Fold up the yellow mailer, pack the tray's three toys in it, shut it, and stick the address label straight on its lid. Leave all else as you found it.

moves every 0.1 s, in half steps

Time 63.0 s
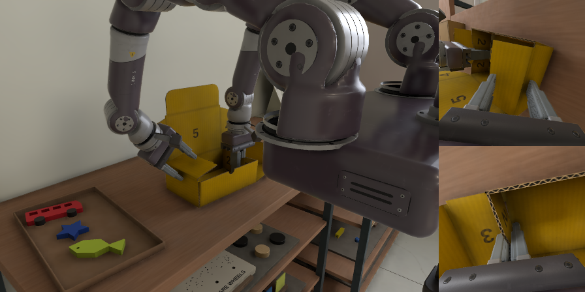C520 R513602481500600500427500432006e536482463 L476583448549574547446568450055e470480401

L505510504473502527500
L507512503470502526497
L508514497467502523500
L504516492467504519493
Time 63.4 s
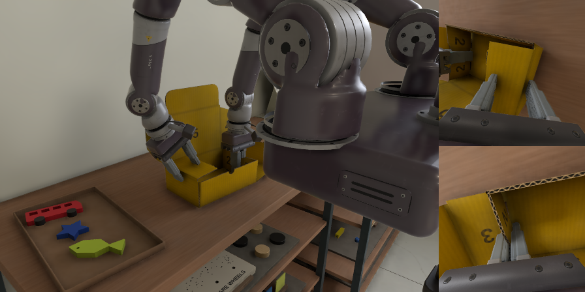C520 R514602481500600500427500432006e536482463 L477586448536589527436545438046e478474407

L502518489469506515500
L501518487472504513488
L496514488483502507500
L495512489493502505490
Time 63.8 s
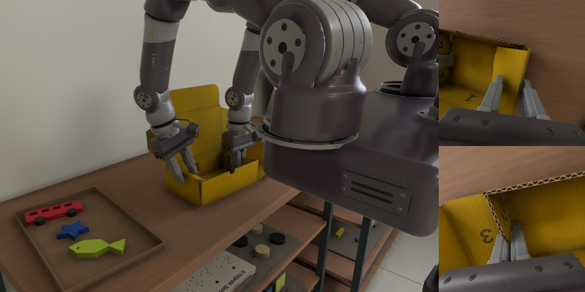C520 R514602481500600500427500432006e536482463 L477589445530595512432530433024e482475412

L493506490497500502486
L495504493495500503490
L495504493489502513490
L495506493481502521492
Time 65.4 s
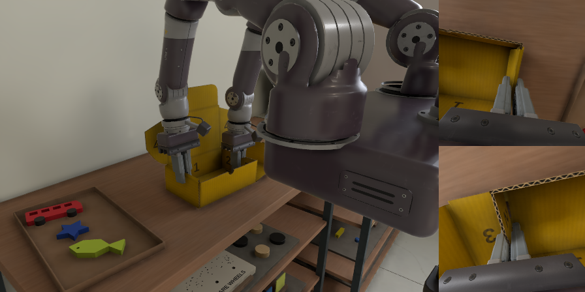C520 R514602481500600500427500432006e536482463 L475590444510599493427502431010e489475418

hold
hold
L503506500503494498510
L503504500504490495509
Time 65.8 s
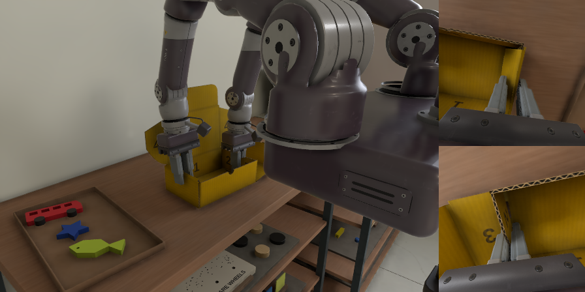C520 R514602481500600500427500432006e536482463 L475591444511599494429504430020e489475418

L501498502507494490500
L501494502513500488500
L500492500515504487500
L500490500513506488500
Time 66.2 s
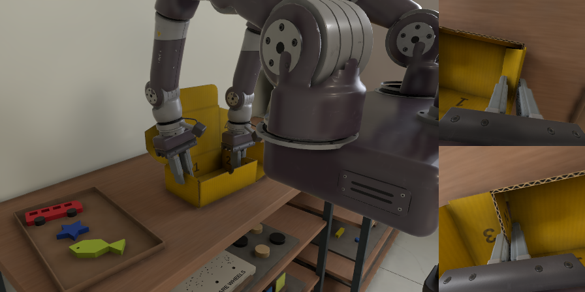C520 R514602481500600500427500432006e536482463 L476590444519598501430514430020e485475415

L502494499509504491500
L502498499500502497490
L500502497493500507490
L500504497486500515493
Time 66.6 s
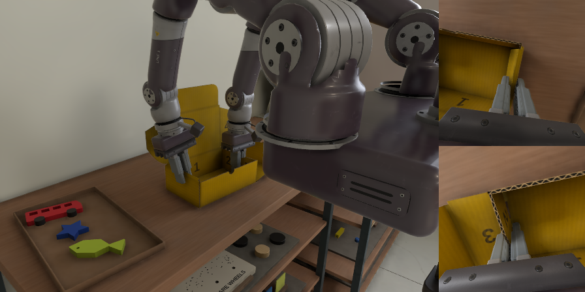C520 R514602481500600500427500432006e536482463 L475590444519598501429514431012e485474414

L502506499484502516494
L500506500488502514494
L501506502494502509495
L501506502498502504495
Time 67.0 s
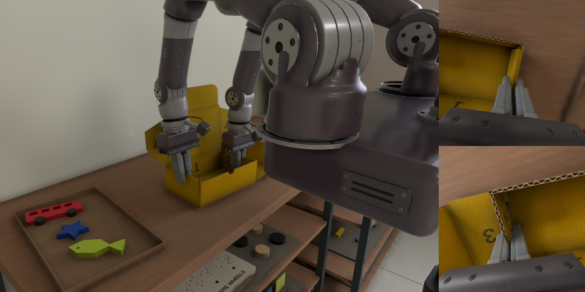C520 R514602481500600500427500432006e536482463 L475590444511599493428503431010e488475417

hold
hold
hold
hold
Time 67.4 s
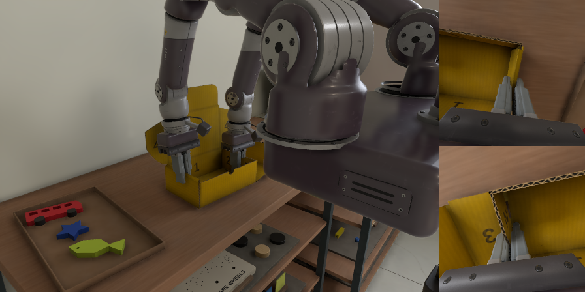C520 R514602481500600500427500432006e536482463 L475590444510599492427502431009e489475418

hold
hold
hold
hold
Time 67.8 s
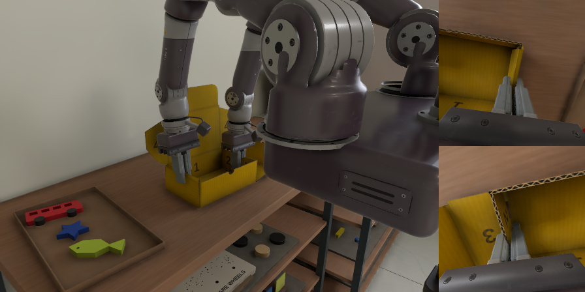C520 R514602481500600500427500432006e536482463 L475590444510599492427502431009e489475418

hold
L500510500504492495507
L500514500505484494500
L499516498502480499500
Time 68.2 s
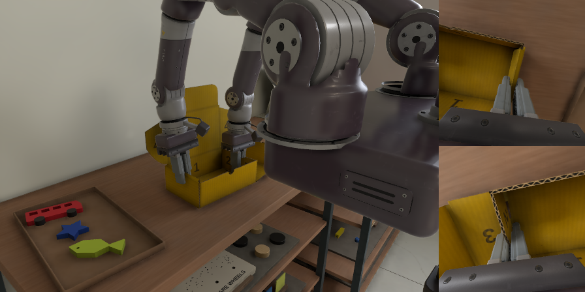C520 R514602481500600500427500432006e536482463 L475590444513599495430506428011e487475417

L499516498496480505507
L499518498495484503500
L499518498495488503507
L499520498
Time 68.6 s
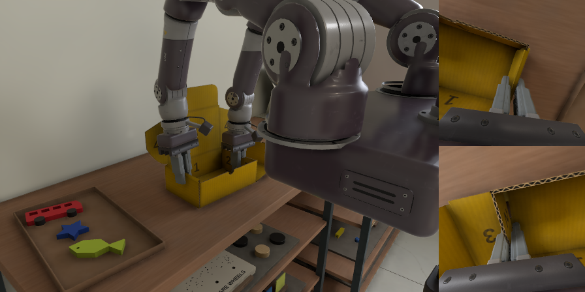C520 R514602481500600500427500432006e536482463 L475591444511599493437501422013e488475417

L499522498497496502507
L499522498
L499522498498498501507
L499522496500498503500
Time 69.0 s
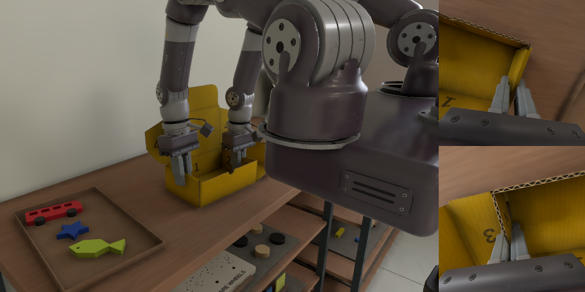C520 R514602481500600500427500432006e536482463 L475592444509599491437499422014e489477418

L499522496500496503507
L500520497498496501500
hold
hold
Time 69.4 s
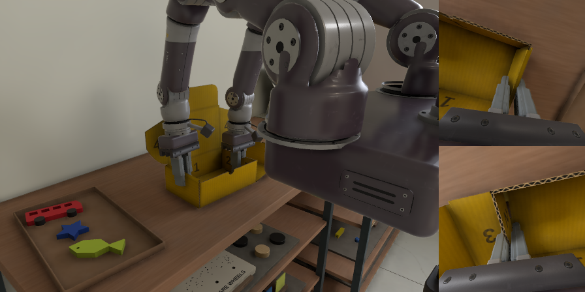C520 R514602481500600500427500432006e536482463 L475592444508599491438498421014e489477419

L500504497504510495510
L502490496511520487506
L502478499519520482500
L502480499520514480500
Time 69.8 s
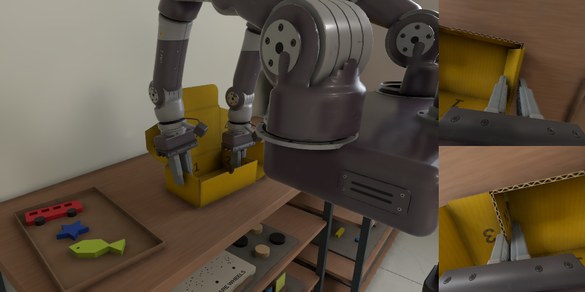C520 R514602481500600500427500432006e536482463 L475590444517598499430512430021e487475416

L499488498515506487500
L499496498505502497479
L499502498495500506500
L500504500488502514500
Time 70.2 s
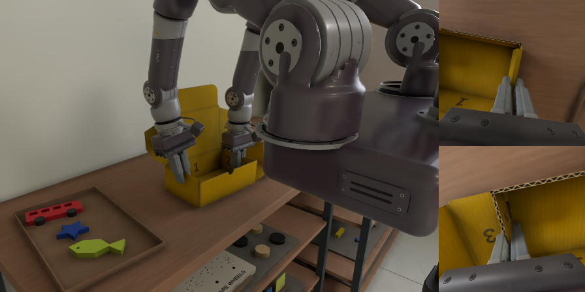C520 R514602481500600500427500432006e536482463 L475590443518598500429513431010e485474415

L500508500488502514500
L502510499489502513500
hold
hold
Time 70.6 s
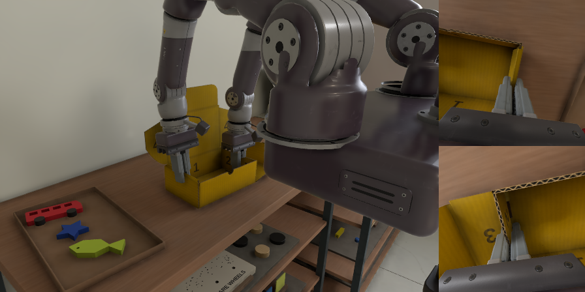C520 R514602481500600500427500432006e536482463 L475590443511599493428503431008e488475417

hold
hold
hold
hold
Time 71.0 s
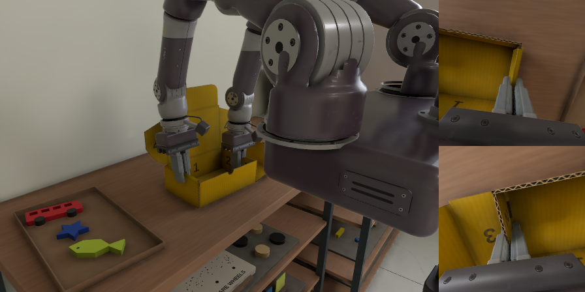C520 R514602481500600500427500432006e536482463 L475590443510599493428502431008e488475417

hold
hold
L502514499503494498507
L500518497503486498500
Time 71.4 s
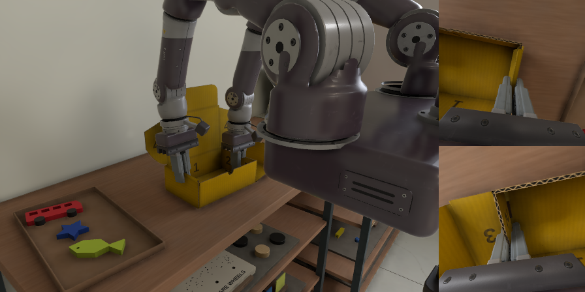C520 R514602481500600500427500432006e536482463 L475590443511599494429504430010e488475417

L499520496500480500507
L499518496495478503507
L499518496493484505507
L499520496495490503500
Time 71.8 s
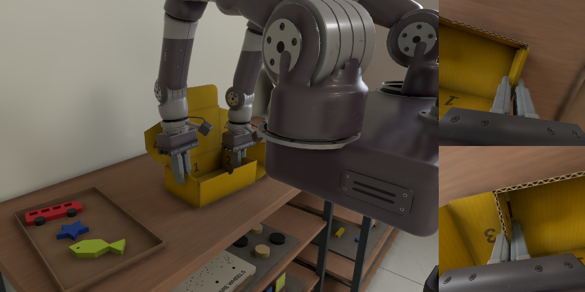C520 R514602481500600500427500432006e536482463 L475591443510599493436501423012e488475417

L499520496497494502507
L499522496497494502500
L499522496
L499524496496498501500
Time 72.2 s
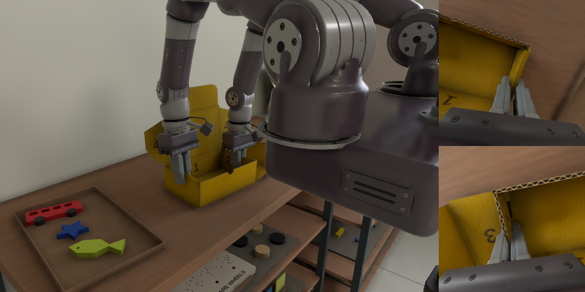C520 R514602481500600500427500432006e536482463 L474591443507599492438498422012e489475418

L499528496496498501500
L499530496496498501507
L499528496497496500507
hold
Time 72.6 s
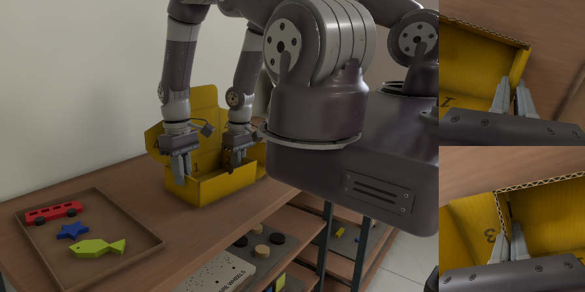C520 R514602481500600500427500432006e536482463 L475592443507599491438497422014e489476419

hold
hold
R507498503499500498528 L499518496500512497490
R512488506499500498536 L499514496503524493500
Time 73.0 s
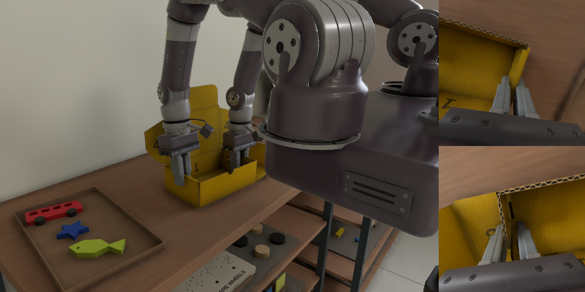C520 R515602481501600500427500432039e536482463 L474592443507599491433498426012e489476418

R505486507 L499512496501518494500
R501486502
R500456500
R501420502500500503500
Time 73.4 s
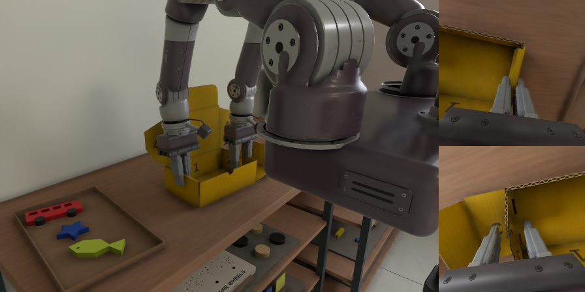C520 R515594482500600500427500432042e538477463 L474592443508599492429500429011e489476418

R500400503493500510500
R505402507484500516503
R523422525478500521500
R544450545476498522503
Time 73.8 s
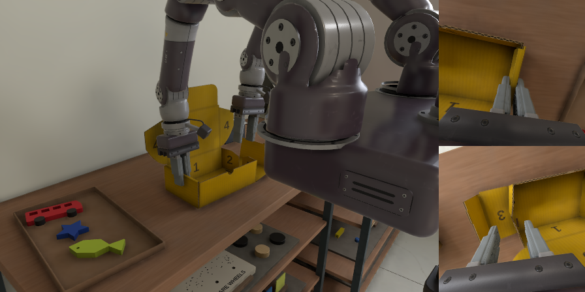C520 R519576486488599488428483433048e549462465 L474592443508599492429500430011e489476418

R559476559477498523500
R562496559479500522500
R540514538488500514500
R513530511
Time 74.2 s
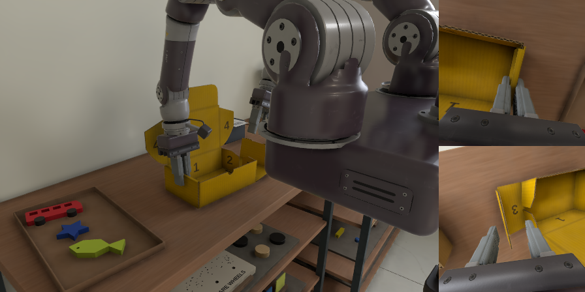C520 R529576495475594476432466436048e562464476 L474592443508599492429499430011e489476418

R495560493
R488584487
R488596487
R490592485498500501500
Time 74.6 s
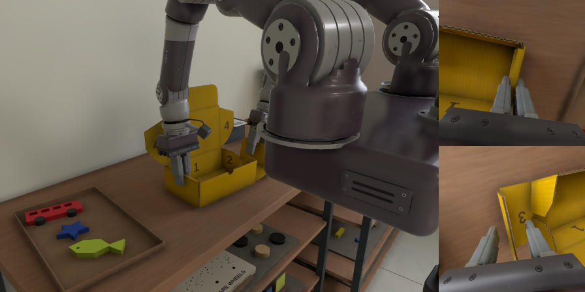C520 R527594494476594475432465436048e558477480 L474592443508599492429500430011e489476418

R480558480494500509500
R473516473487500517504
R474484474484502519500
R480470482484502519514
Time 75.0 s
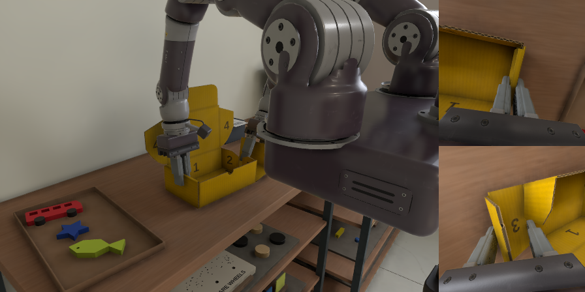C520 R523597489465588467436452440065e557485482 L474592443508599492429500430011e489476418

R480458482482500520500
R476452480482500520515
R471452474484500516500
R468454469487500512504
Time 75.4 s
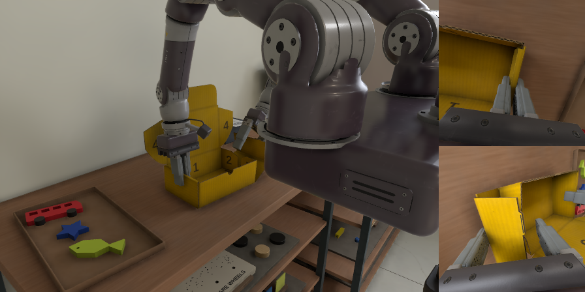C520 R519588485456579458442439446082e560482482 L474592443508599492429500430011e489476418

R464456467488500514500
R464464467486500515500
R474482474488500514500
R487500485491500509469
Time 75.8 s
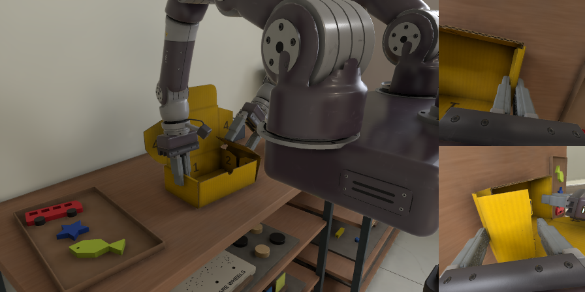C520 R512581479448570451449428452086e558480480 L474592443508599492429500430011e489476418

R495508493
R498508497497500502500
hold
hold
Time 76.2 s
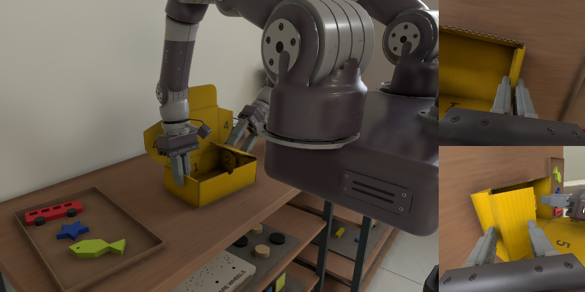C520 R512583479447568449450427454055e558483481 L474592443508599492429500430011e489476418

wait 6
R498498497
hold
hold
hold
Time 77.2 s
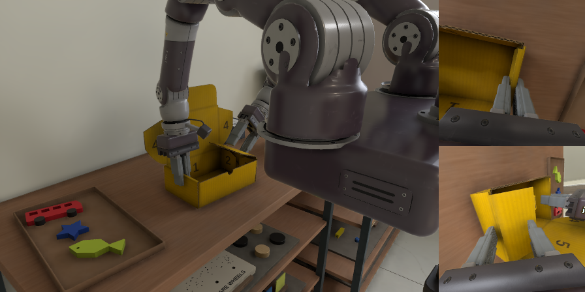C520 R511583479447568449450427454055e558483481 L474592443508599492429500430011e489476418

R497502495512500489500
R493506493523500477500
R494508492526498471500
R497512492524498468497
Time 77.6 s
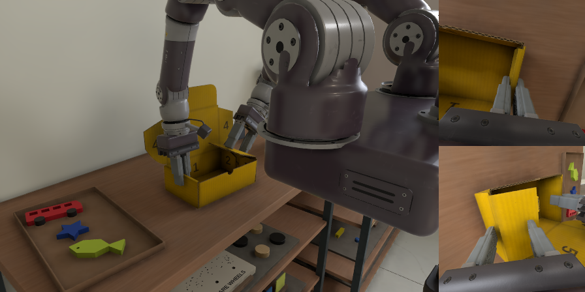C520 R511584478457581459441441445055e554477476 L474592443508599492429500430011e489476418

R503516493520498466500
R505518494517496466492
R509518496511496467500
R513518498509496471488
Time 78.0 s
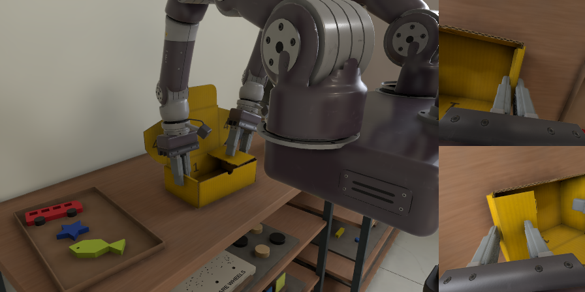C520 R512587477479593469431464437045e547474470 L474592443508599492429500430011e489476418

R514516502506498484500
R511512505503500493490
R509508506500500497490
R507504503502498496490
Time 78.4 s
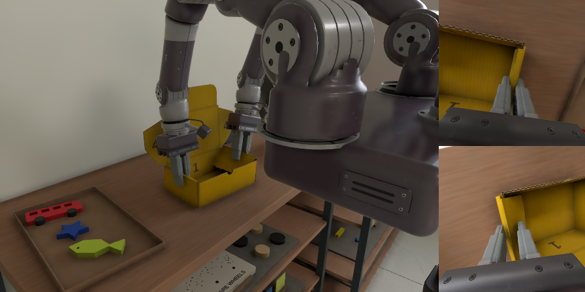C520 R514590478487595471429471436024e545475470 L474592443508599492429500430011e489476418

R507506503511498487476
R507508503519498479500
R504510502523498477500
R503510500523498477500
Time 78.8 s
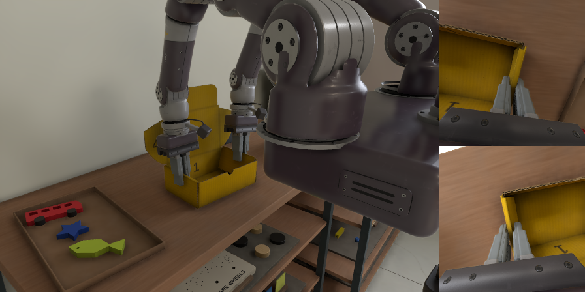C520 R515590479497598480427485433012e541474466 L474592443508599492429500430011e489476418

R503510500514498485500
hold
R502510499500498500500
hold
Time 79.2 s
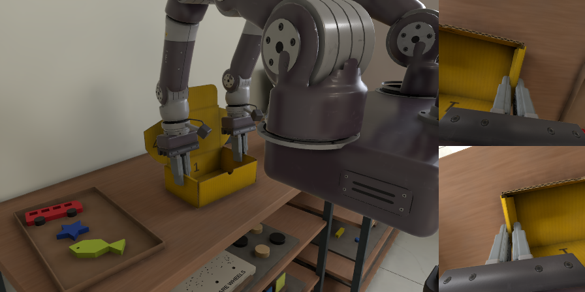C520 R515591479506599489427497432010e539474463 L474592444508599492429500430011e489476418

hold
hold
hold
hold
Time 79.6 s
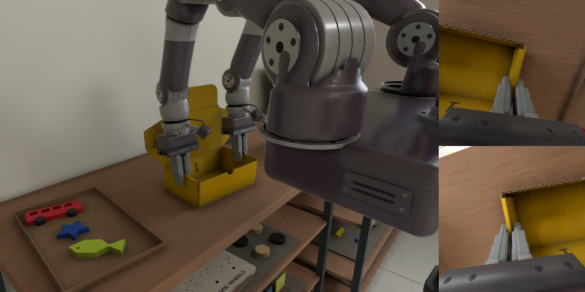C520 R515591479507599489427497432010e539474463 L474592444508599492429500430011e489476418

R502508499
hold
R502510499498502501507
R502514499495510503500
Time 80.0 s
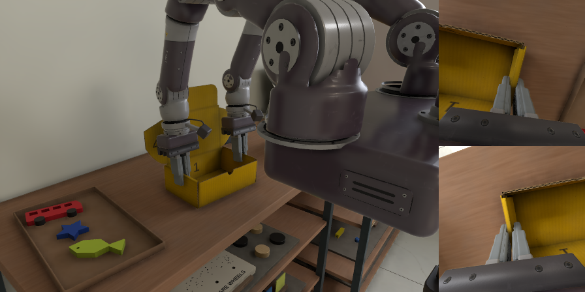C520 R515591479506599489427497432010e539474463 L474592444508599492429500430011e489476418

R503518500495516503500
R503518500500520497507
R503518500504520492500
R502518499504514492507
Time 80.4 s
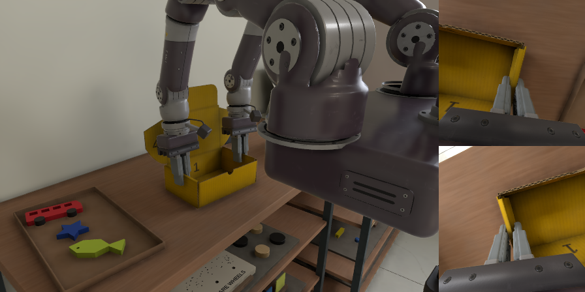C520 R515591479505599488420497440012e539475464 L474592444508599492429500430011e489476418

R502520499504510495500
R502520499502506496507
R502522499
R502524499500502497500
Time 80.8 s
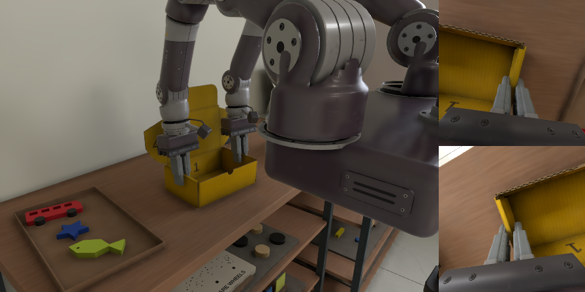C520 R515591479507599490418500442013e538475463 L474592444508599492429500430011e489476418

R502526499
R502528499500502497500
R502528499500504497507
hold
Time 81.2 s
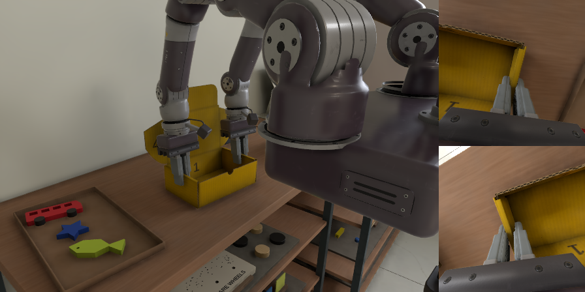C520 R515592479509599492418503442014e537476463 L474592444508599492429500430011e489476418

R502524499499502498507
hold
hold
R502504499501490504511 L503502493500500500515
